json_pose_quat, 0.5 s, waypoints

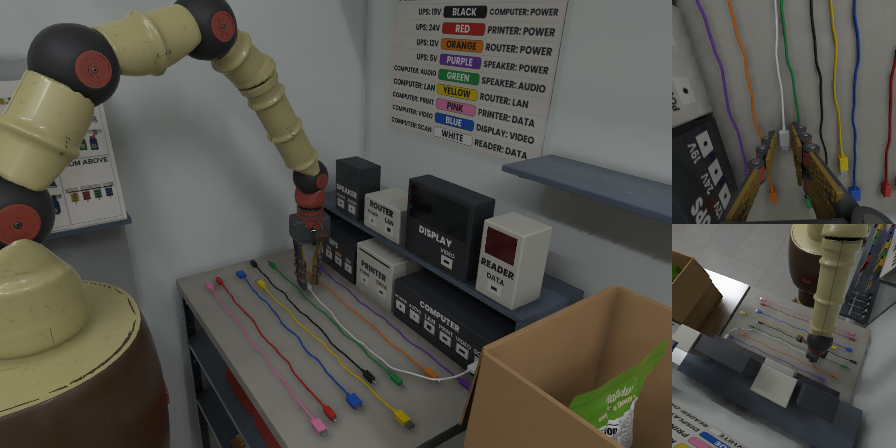R 623 211 34, 0 7 -100, -99 12 1, 22. Base. Camera 85 -756 660, 50 77 -40, 84 -54 0
{"arm": {"position": [0.623, 0.211, 0.034], "rotation": [0.023, -0.664, 0.747, 0.025], "gripper": 0.022}, "base": [0.000, 0.000, 0.000]}

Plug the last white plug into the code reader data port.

{"arm": {"position": [0.623, 0.210, 0.017], "rotation": [0.024, -0.664, 0.747, 0.024]}}
